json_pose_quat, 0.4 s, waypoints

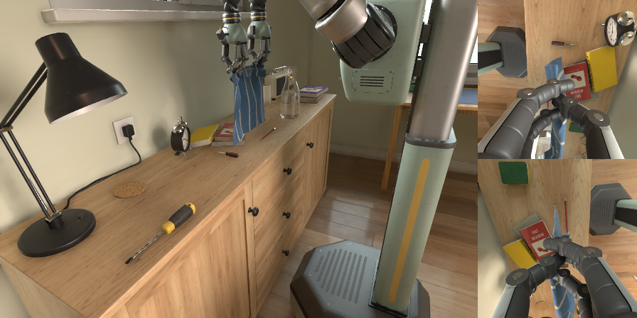R 501 -102 537, 1 1 -100, -100 1 0, 0, tips 0 2 140, 23 -9 140, 0 11 148, -23 -11 141. L 497 96 532, -1 1 -100, 100 0 -1, 0, tips 0 2 143, 23 13 140, 0 -14 148, -23 5 142. Base. Camera -34 970 667, 47 -77 -43, -86 -50 -6
{"right": {"position": [0.501, -0.102, 0.537], "rotation": [0.005, -0.704, 0.710, 0.001], "gripper": 0.000, "thumb": [0.000, 0.002, 0.140], "index": [0.023, -0.009, 0.140], "middle": [0.000, 0.011, 0.148], "ring": [-0.023, -0.011, 0.141]}, "left": {"position": [0.497, 0.096, 0.532], "rotation": [0.006, -0.706, -0.708, -0.001], "gripper": 0.000, "thumb": [0.000, 0.002, 0.143], "index": [0.023, 0.013, 0.140], "middle": [0.000, -0.014, 0.148], "ring": [-0.023, 0.005, 0.142]}, "base": [0.000, 0.000, 0.000]}

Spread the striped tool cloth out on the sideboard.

{"right": {"position": [0.507, -0.101, 0.540], "rotation": [0.026, -0.703, 0.710, 0.023], "thumb": [0.000, 0.015, 0.131], "middle": [0.000, -0.008, 0.140], "ring": [-0.023, -0.012, 0.140]}, "left": {"position": [0.492, 0.096, 0.534], "rotation": [0.007, -0.705, -0.709, -0.001], "thumb": [0.000, -0.017, 0.130], "middle": [0.000, 0.007, 0.140], "ring": [-0.023, 0.008, 0.140]}}
